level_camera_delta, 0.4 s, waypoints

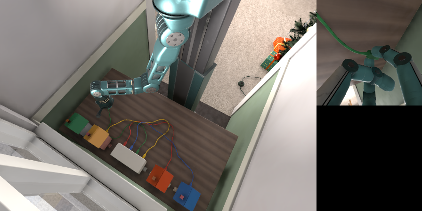R -344 1011 486, -33 86 38, -56 -51 66, 21, tips 0 29 107, 12 7 154, -12 7 154. Base. Camera 1083, 0 91 41, 100 1 0

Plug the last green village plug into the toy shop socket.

R487498492501464501485t500500500i486492492m513492493 B500500500
